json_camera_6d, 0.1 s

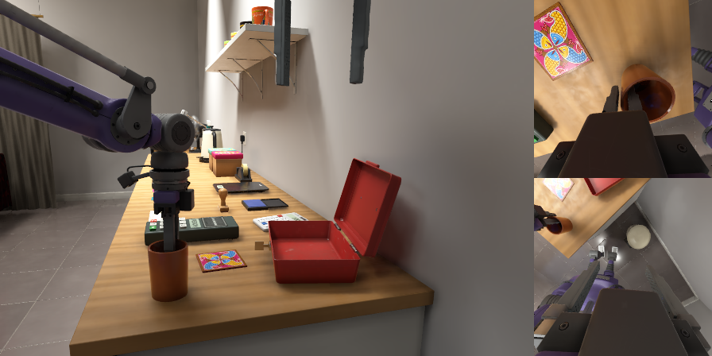R 60 -122 413, -1 98 18, 87 10 -48, 80. L -179 154 663, -1 99 15, 1 15 -99, 14. Camera 323, 1 -98 -18
{"right": {"position": [0.060, -0.122, 0.413], "rotation": [0.487, -0.150, 0.860, 0.873, 0.098, -0.477], "gripper": 0.080}, "left": {"position": [-0.179, 0.154, 0.663], "rotation": [1.000, 0.013, 0.013, 0.011, 0.149, -0.989], "gripper": 0.014}}

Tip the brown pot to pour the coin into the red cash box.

{"right": {"position": [0.060, -0.122, 0.413], "rotation": [0.487, -0.150, 0.860, 0.873, 0.098, -0.477], "gripper": 0.080}, "left": {"position": [-0.179, 0.174, 0.667], "rotation": [1.000, 0.013, 0.014, 0.012, 0.149, -0.989], "gripper": 0.014}}
